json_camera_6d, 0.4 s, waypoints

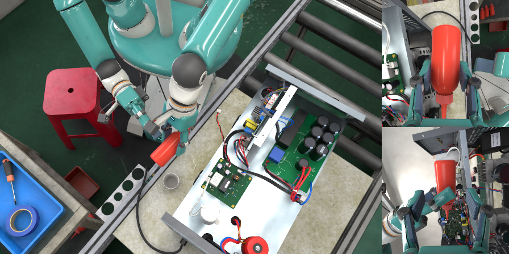R -100 10 822, 59 74 -32, 14 29 95, 69. L -45 43 804, -18 68 71, -69 -60 40, 43. Camera 1876, -1 -37 -93
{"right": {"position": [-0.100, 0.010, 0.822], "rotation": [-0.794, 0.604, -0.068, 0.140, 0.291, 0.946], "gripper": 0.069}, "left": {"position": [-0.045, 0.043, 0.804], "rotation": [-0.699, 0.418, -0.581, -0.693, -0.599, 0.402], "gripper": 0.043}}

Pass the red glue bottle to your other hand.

{"right": {"position": [-0.061, 0.061, 0.801], "rotation": [-0.794, 0.604, -0.068, 0.140, 0.291, 0.947], "gripper": 0.069}, "left": {"position": [-0.045, 0.043, 0.803], "rotation": [-0.698, 0.418, -0.581, -0.693, -0.599, 0.402], "gripper": 0.039}}
